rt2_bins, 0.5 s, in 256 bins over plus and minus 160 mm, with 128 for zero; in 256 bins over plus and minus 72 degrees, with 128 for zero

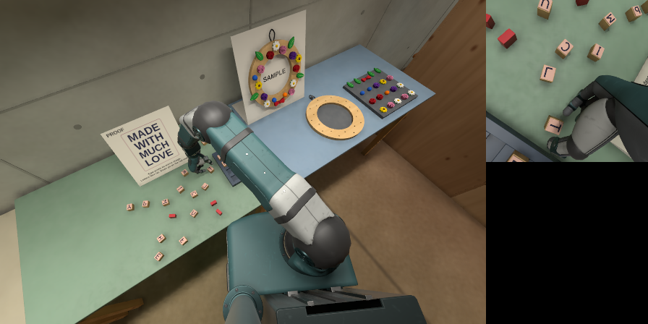R 481 304 61, 23 -56 -80, -34 72 -61, 25, tips 15 19 124, 15 74 125, 6 44 74. Base. Camera 5 168 945, 48 -4 -87, -8 -100 0

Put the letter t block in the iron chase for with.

0 131 124 129 154 116 73 188 128 128 128 128 128 128 128 128 128 128 128 128
